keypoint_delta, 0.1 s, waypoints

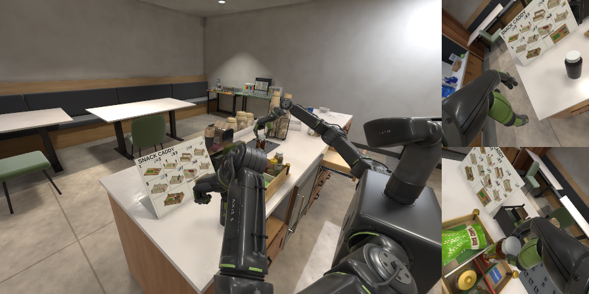R 259 398 1019, -1 100 -2, -98 -1 20, 33, tips 15 21 124, 24 70 126, 6 68 125, -10 43 56, -22 42 51. L -9 386 414, 0 100 -1, 77 0 -63, 71, tips 15 -4 125, 24 -90 125, 7 -90 125, -10 -41 66, -22 -39 59. Base. Camera 888, 2 43 90, 100 -4 0

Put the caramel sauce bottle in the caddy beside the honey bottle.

R504518515485501504513501496t503535488i497478493m499485494r500499500l500500500 L499500499504501498497501503t500500500i500499500m500500500r500500500l500500500 B500500500
